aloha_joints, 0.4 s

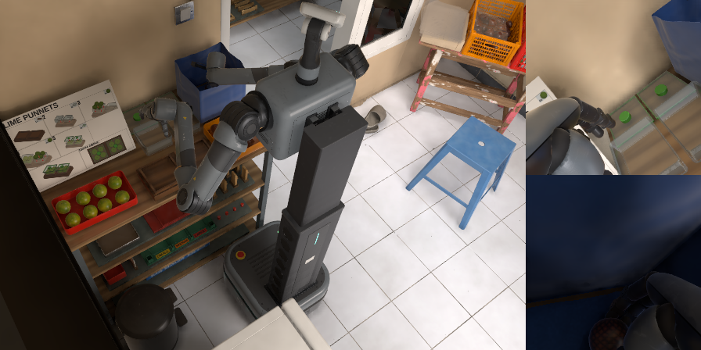R joints 44 2 -51 45 14 -69 100, 644 -21 42, -9 26 -96, 68 -69 -25, 39, tips 16 19 123, 26 73 124, 6 75 124, -14 42 56. L joints -16 42 -8 128 21 -66 30, 464 318 189, 0 -1 -100, -100 -2 0, 96, tips 17 13 122, 29 -106 123, 6 -107 125, -18 -107 121. Torso joints 863. Base. Camera -754 814 1726, 43 -37 -82, -57 -82 7
[-0.272, 0.740, -0.148, 2.243, 0.369, -1.159, 0.524, 1.00, 0.017, 0.013, 0.122, 0.029, -0.106, 0.123, 0.006, -0.107, 0.125, -0.018, -0.107, 0.121, 0.776, 0.038, -0.894, 0.783, 0.238, -1.202, 1.737, 0.41, 0.016, 0.019, 0.123, 0.026, 0.073, 0.124, 0.006, 0.075, 0.124, -0.014, 0.042, 0.056, 0.863, 0.000, 0.000, 0.000]

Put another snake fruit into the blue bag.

[-0.272, 0.740, -0.147, 2.242, 0.371, -1.158, 0.524, 1.00, 0.017, 0.013, 0.122, 0.029, -0.106, 0.123, 0.006, -0.107, 0.125, -0.018, -0.107, 0.121, 0.776, 0.030, -0.902, 0.755, 0.233, -1.176, 1.742, 0.44, 0.016, 0.017, 0.123, 0.026, 0.076, 0.125, 0.006, 0.076, 0.124, -0.013, 0.042, 0.057, 0.863, 0.000, 0.000, 0.000]
